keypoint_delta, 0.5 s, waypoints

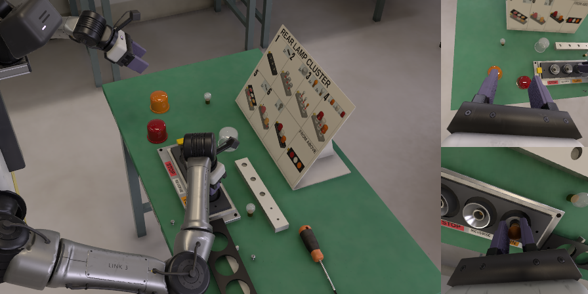R -17 1095 965, 13 98 16, 79 0 -62, 22. L -220 917 1285, 71 69 14, 20 0 -98, 58. Base. Camera 1979, 1 70 71, 100 -1 0

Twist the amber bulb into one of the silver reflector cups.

R499501500492500511512500489 L500500500 B500500500
